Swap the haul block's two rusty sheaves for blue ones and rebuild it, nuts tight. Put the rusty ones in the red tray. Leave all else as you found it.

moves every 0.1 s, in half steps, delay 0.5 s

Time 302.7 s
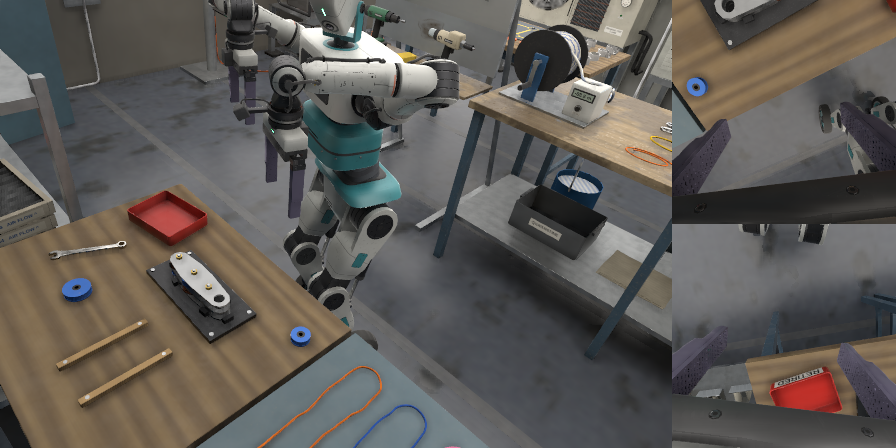C538 R456650558500600500543500410128e435597629 L491654468500600500457500590128e564590485

hold
B499500503
B498500510
B496500519
B494500529
R502500498 L502500498 B491500539
B490499548
L504500501 B488499555
B487499562
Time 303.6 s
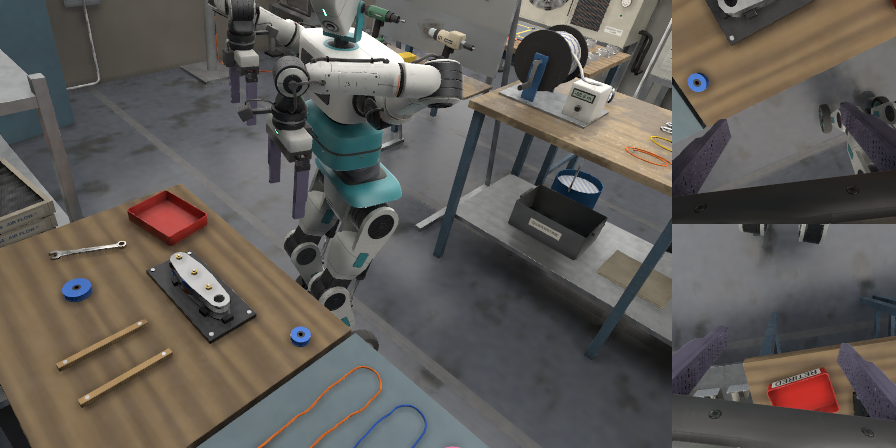C538 R459650555500600500546500411128e435597626 L497654466500600500453500588128e568590486

L502500500 B485499568
B484499572
B484499575
B484499578
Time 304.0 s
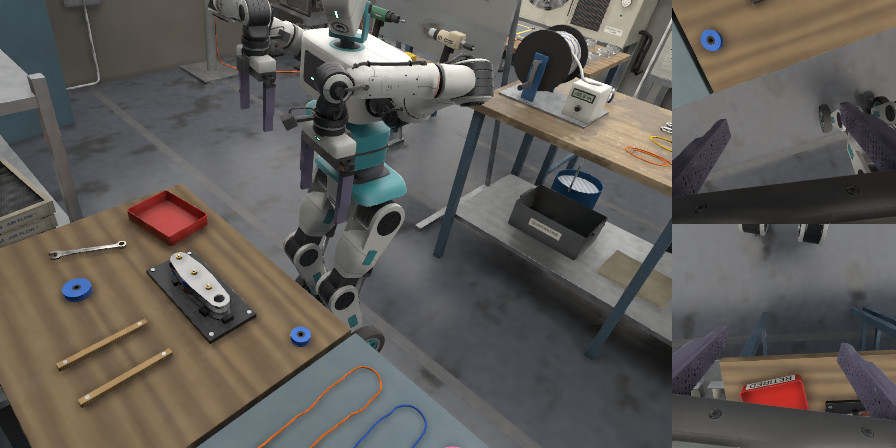C538 R470650548500600500557500418128e438597614 L520654465500600500442500582128e589591494

R500500500 L500500500 B483499579
B483499579
B483499578
B484499575
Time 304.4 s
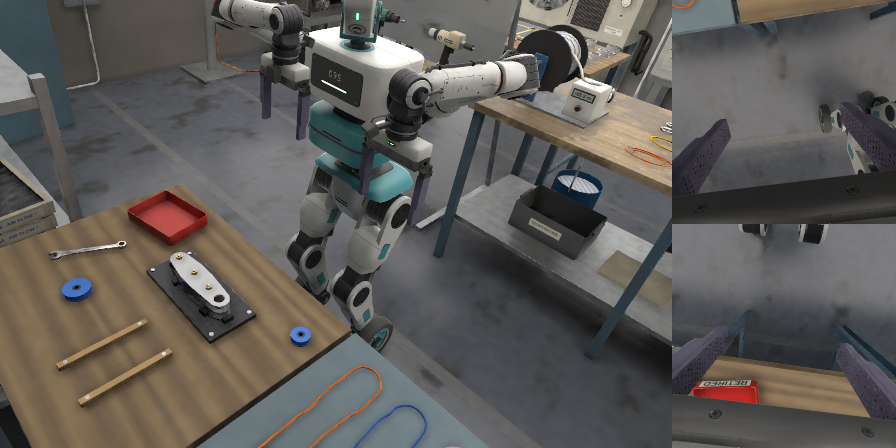C538 R493650538500600500576500435128e444597596 L562654470500600500424500565128e618591512

B485499570
B486499565
B487499560
B489499553
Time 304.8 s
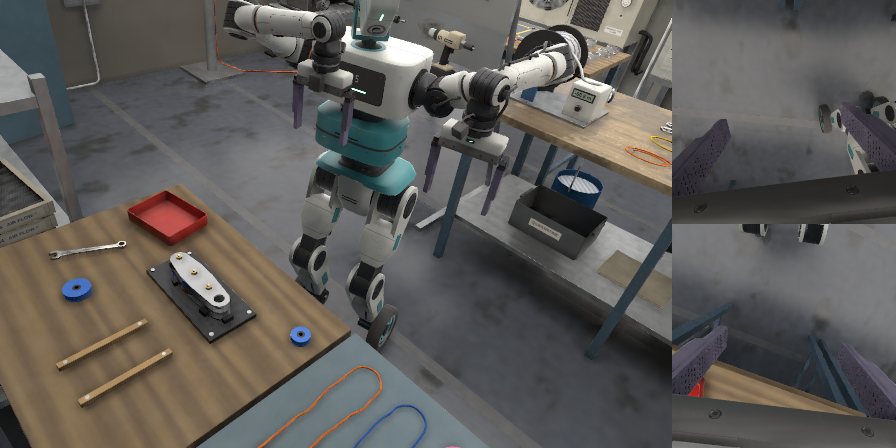C538 R515650534500600500588500452128e456597578 L596654482499600500412500547128e645591539

B491499544
B492500535
L497500497 B494500526
R498500500 B497500517
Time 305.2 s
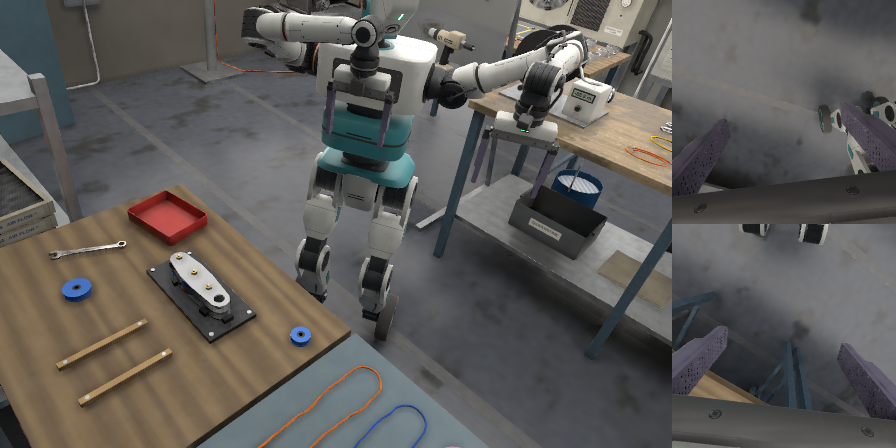C538 R535650535500600500596500471128e469597566 L626654500499600500404500528128e662591566

L497500497 B499500508
B504500502
B513500500
B524500501
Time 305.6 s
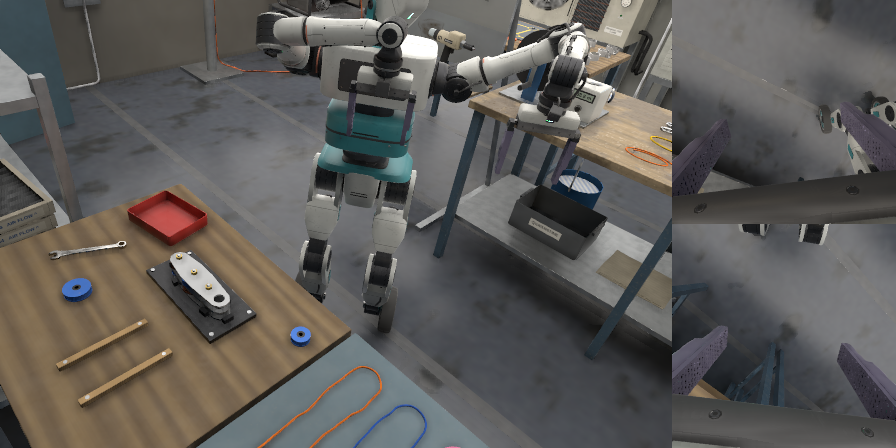C538 R547650537500600500598500482128e477597561 L640654513500600500402500517128e669591583

B534500502
B542500503
B550500504
L500500500 B556501505
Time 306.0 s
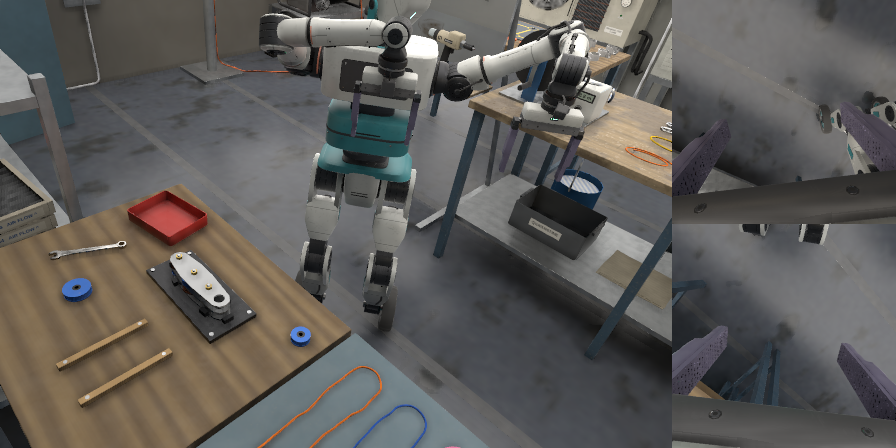C538 R547650535500600500599500484128e477597558 L641654513500600499401500516128e669591582

B561501505
B565500505
B567500505
B567500505
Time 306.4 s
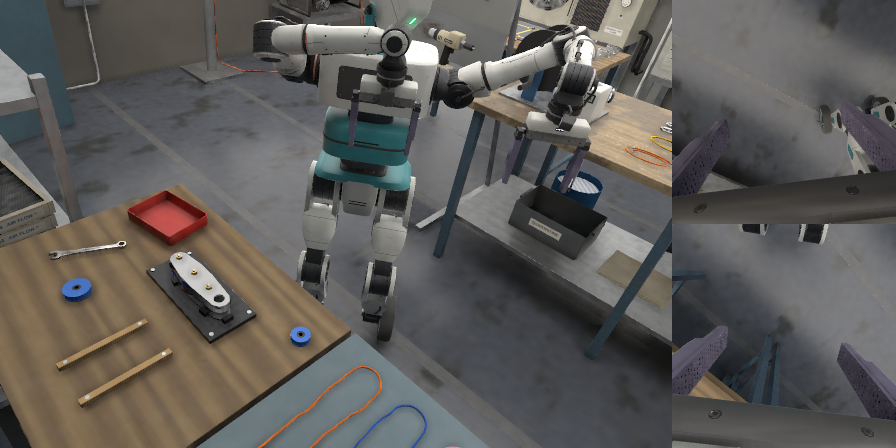C538 R545650514500600500599500485128e475597540 L639654493500600500401500515128e666591565

B565500505
B562500505
B558501505
B552501504
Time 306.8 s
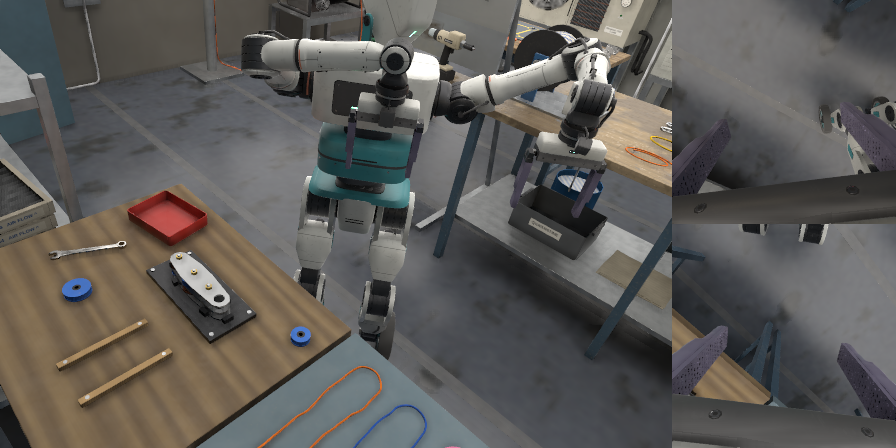C538 R542650485500600500599500486128e472597510 L637654465500600500401500513128e663591539

B545500503
B537500503
B528500502
B518500501
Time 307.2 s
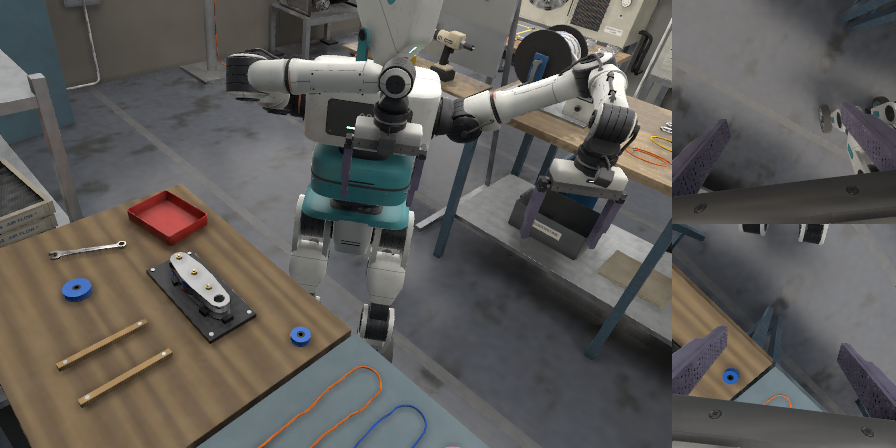C538 R540650458500600500599500488128e470597482 L635654440500600500401500512128e660591514

B508500501
hold
hold
hold
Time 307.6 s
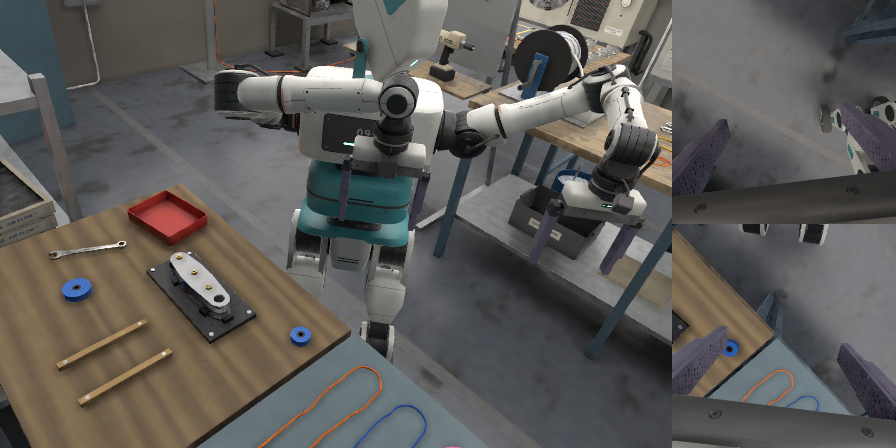C538 R539650444500600501599500489128e469597464 L634654426500600500401500511128e658590498

hold
R500500500500546500500
R500500500500592500500
R500500500500608500500
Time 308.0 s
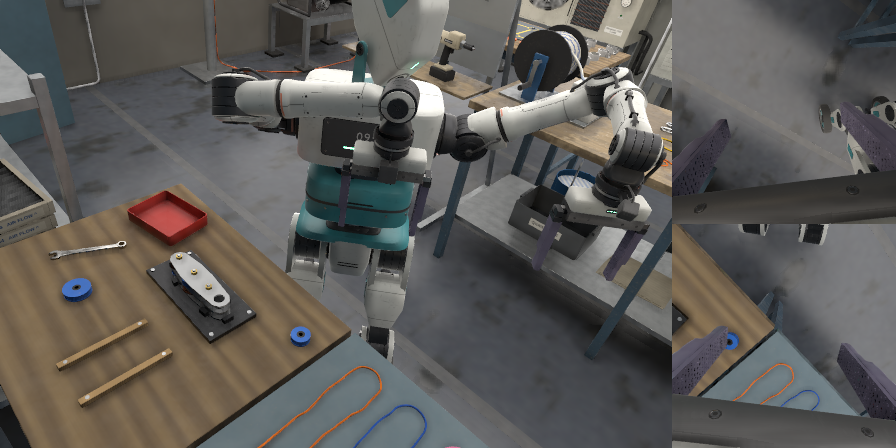C538 R539650443500600500599500489128e469597462 L634654425500600500401500511128e658590496

R500500500500610500500e500470518
R500500500500610500500
R500500500500610500500
R500500500500610500500e504470521
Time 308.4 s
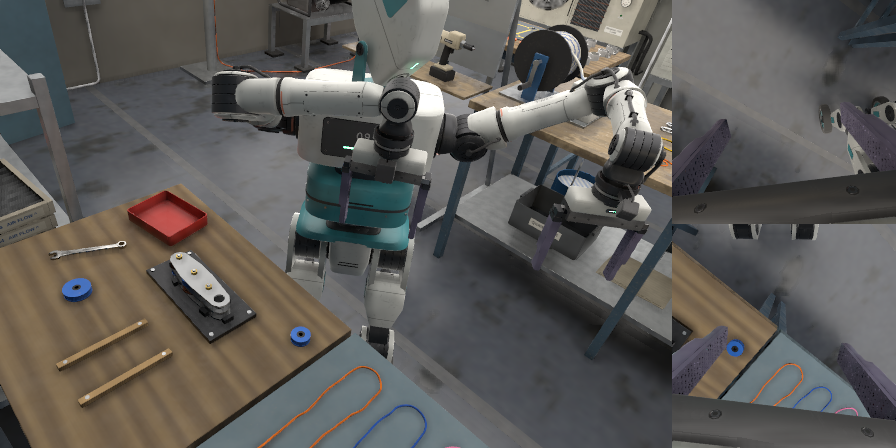C538 R539650443500600500590500456128e469595463 L634654425500600500401500511128e658590496

R500500500500608500500
R500500500500608500500
R496500501498604500500
R479506504498578500500e484474525
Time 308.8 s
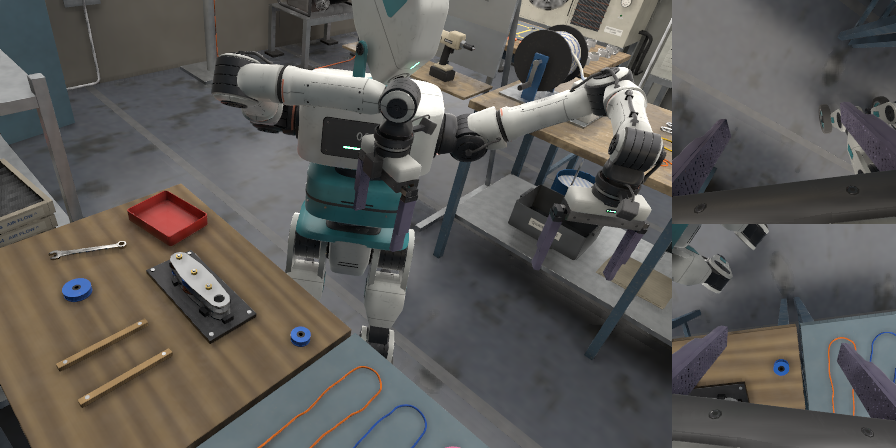C538 R539650443500600500528500404128e469589467 L634654425500600500401500511128e658590496

R457512509500550500460
R430520514500538498460
R409526515500534498460
R398528519500534500500
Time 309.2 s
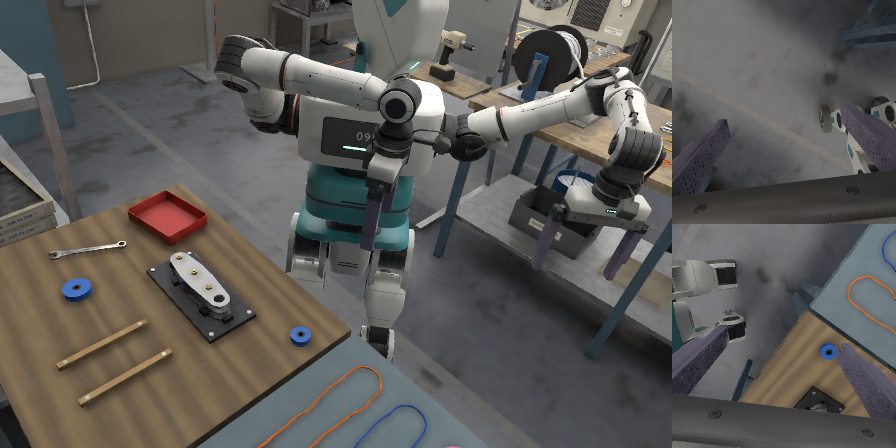C538 R539651443500600500443500418128e470583472 L634654425500600500401500511128e658590496

R397530521500534502500e418502542
R400530520502534502460e421504547
R400528520502534502460
R398528519502534502461
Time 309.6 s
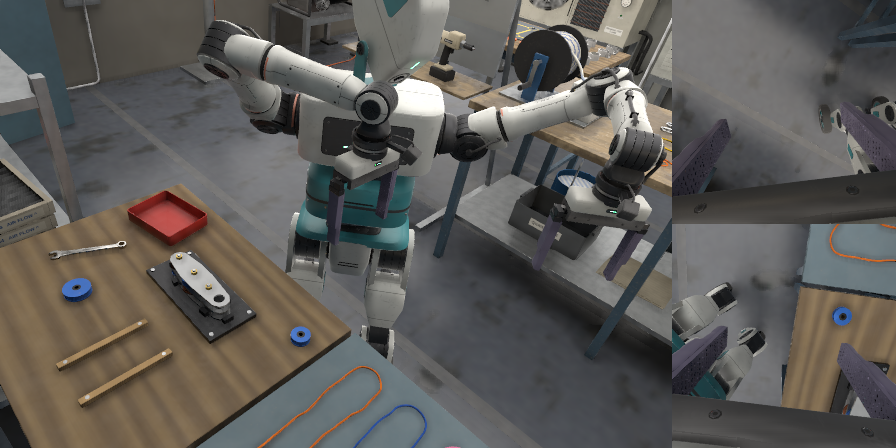C538 R522656446501600500421501439122e457581477 L634654425500600500401500511128e658590496

R398530519500534500500
R400530520500536500500
R400528520502536502500
R400528518502534502500e430560553
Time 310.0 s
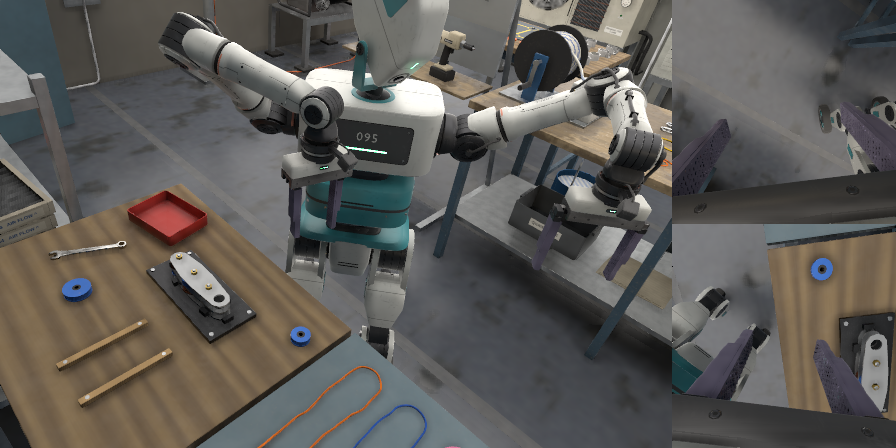C538 R500662451500600500408500462040e438582488 L634654425500600500401500511128e658591496

R400528518500534502500e426582552
R398530519500534502500e435584558
R396530519502534502500e446584562
R396528519502536502500e458584565
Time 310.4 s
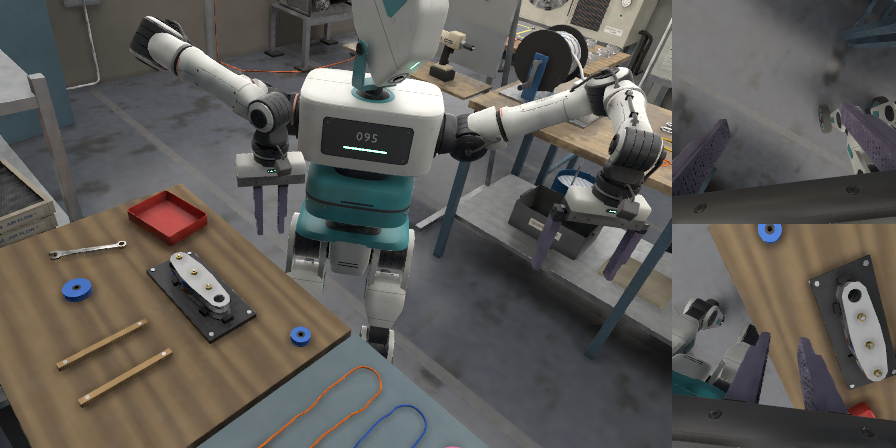C538 R480668455501600500401501485032e421591500 L634654425500600500401500511128e658591496

R398528517502536502500
R398528517500536502500
R396528517500534502500
R396528519501534504500
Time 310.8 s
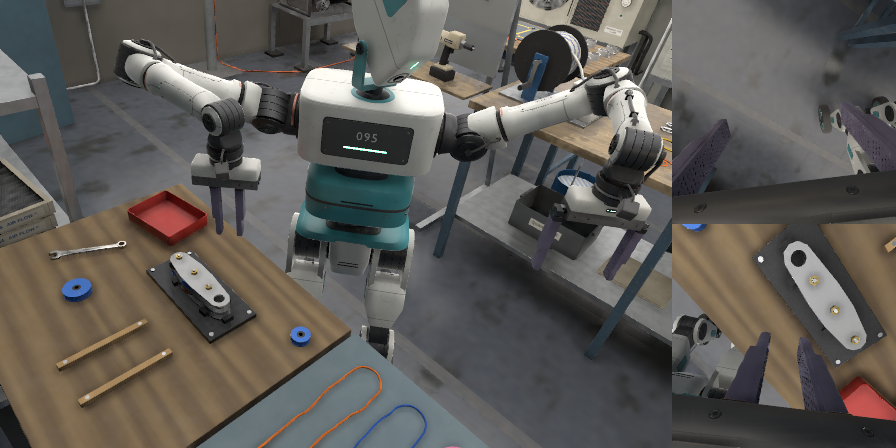C538 R458674459501600500401501511032e406609514 L634654425500600500401500511128e658591496

R396530519501536504500
R396528519502536502500
R396528519502534502500
R394528518500534502500
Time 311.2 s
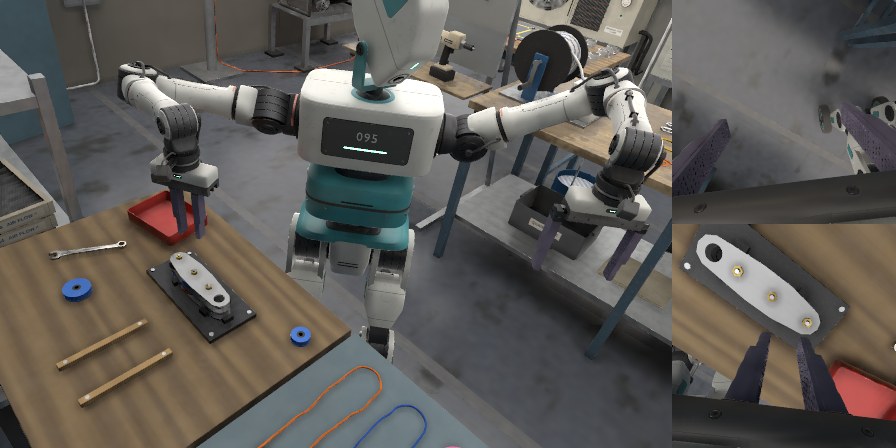C538 R433682464501600500408502540032e400627529 L634654425500600500401500511128e658591496

R394528518500536502500
R396528519502536502500
R396526517501534504500
R394526516499534504500
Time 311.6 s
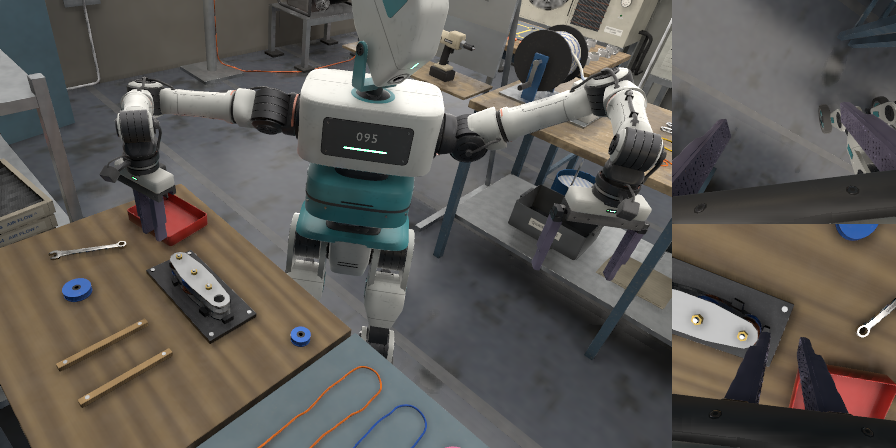C538 R414688468501600500420501560032e401639539 L634654425500600500401500511128e658591496

R396526517500536502500
R415522515500536502500
R437516509499532504500
R465506503499520504500
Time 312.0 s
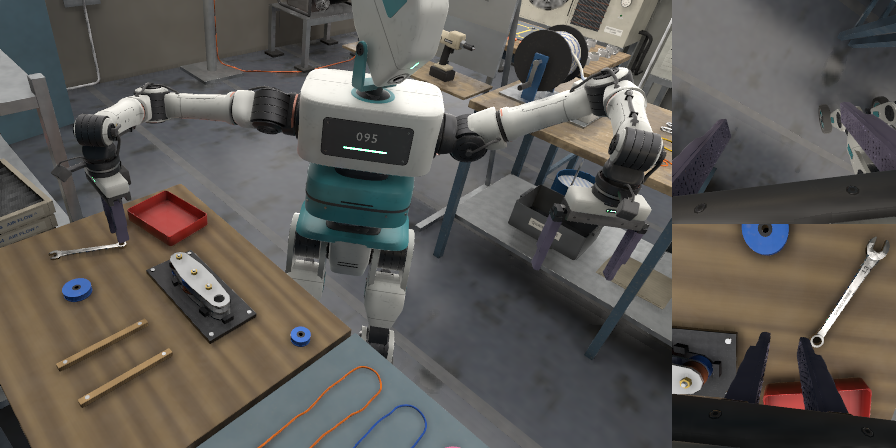C538 R392694472501600500439500579032e402644545 L634654425500600500401500511128e658591496

hold
hold
hold
R500516500
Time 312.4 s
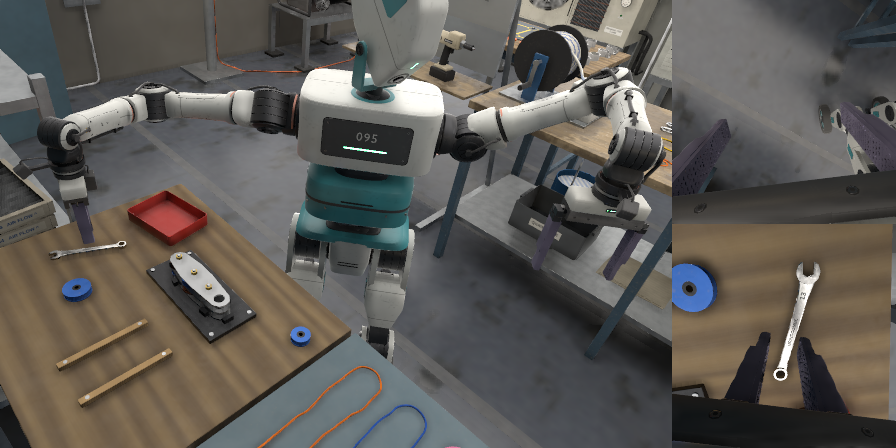C538 R373700476501600500464500593032e402643545 L634654425500600500401500511128e658591496

R500534502
R502544502
R502544502500500498500
R500536500
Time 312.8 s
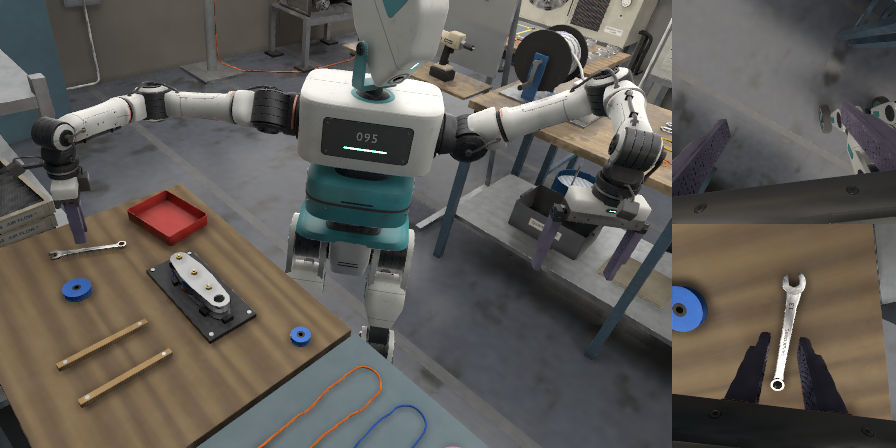C538 R372700476500600500465500594032e402642545 L634654425500600500401500511128e658591496

R498524500500500500468
R500512500
R500504500
hold
